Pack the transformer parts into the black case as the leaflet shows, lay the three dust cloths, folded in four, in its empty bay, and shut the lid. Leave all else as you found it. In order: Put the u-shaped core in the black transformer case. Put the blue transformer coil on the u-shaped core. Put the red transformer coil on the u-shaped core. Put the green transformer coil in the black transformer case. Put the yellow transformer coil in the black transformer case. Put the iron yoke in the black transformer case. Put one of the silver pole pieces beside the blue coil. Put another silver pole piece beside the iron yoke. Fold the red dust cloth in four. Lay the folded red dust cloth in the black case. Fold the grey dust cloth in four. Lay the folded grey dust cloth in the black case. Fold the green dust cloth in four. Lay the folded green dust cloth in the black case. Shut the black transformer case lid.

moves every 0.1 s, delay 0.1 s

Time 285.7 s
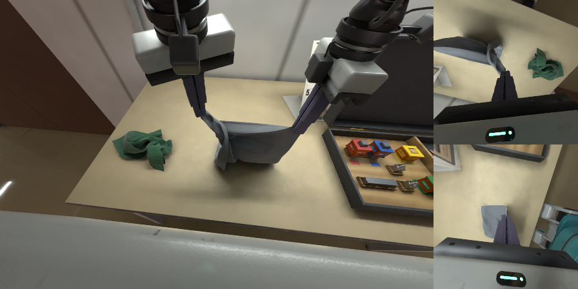C554 R550570311500600499490499401003e611499267 L489560316502597525405509472002e413488291 E506554

R501511503 L500510501501507501500
hold
hold
hold
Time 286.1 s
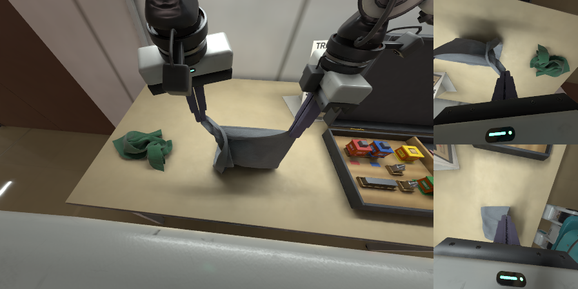C554 R550573311499600499490499400003e611500268 L489563316503597526403509478002e413489291 E506554

hold
R501508503 L500507502501505502500
R501516506 L501515504503510503500
R501519508 L501518505503511504500
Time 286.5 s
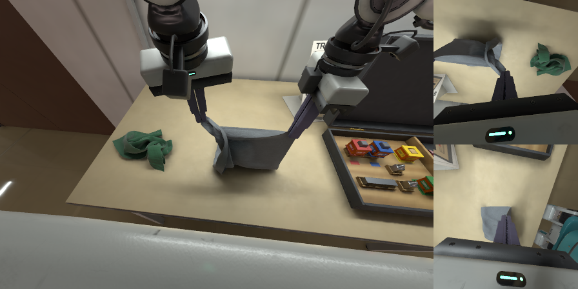C554 R550576313499600499490499400003e611501269 L489566317502596528401507485002e414490293 E506554

R501518508 L501518506503511504500
R501518509 L501518507503512503500
R501518510 L501518508503512503500
R502516511 L501518509503511503500
